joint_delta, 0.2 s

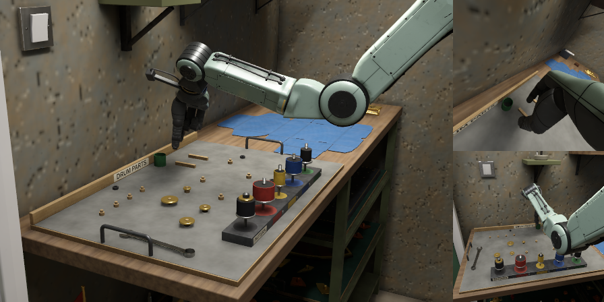R joints -19 33 73 -34 -87 79, 758 118 94, 18 11 -98, 49 -87 0, 23, tips 19 27 149, 20 86 150, 8 52 90, -13 48 79. Torso joints 711. Base. Camera -164 1154 514, 57 -76 -31, -80 -60 1

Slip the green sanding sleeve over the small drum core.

R493557387473508610501t500500500i500500500m500500500r500500499 B500500500
